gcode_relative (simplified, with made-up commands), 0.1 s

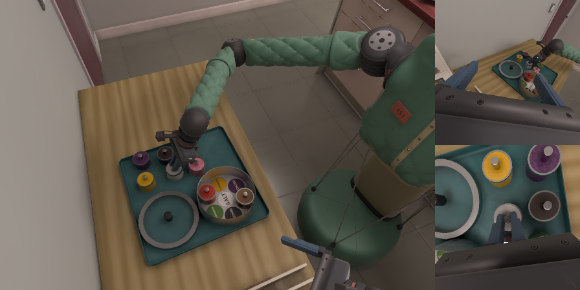R 838 -298 60, 42 -3 -91, -7 -100 0, 14. L 791 176 340, 52 -79 -33, -84 -54 -3, 110. Camera 950 249 950, -26 -51 -82, -89 46 -1

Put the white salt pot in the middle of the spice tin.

T1 G91 G1 X-0.1 Y-0.2 Z4.6 A0.0 B0.0 C0.0 S6.6
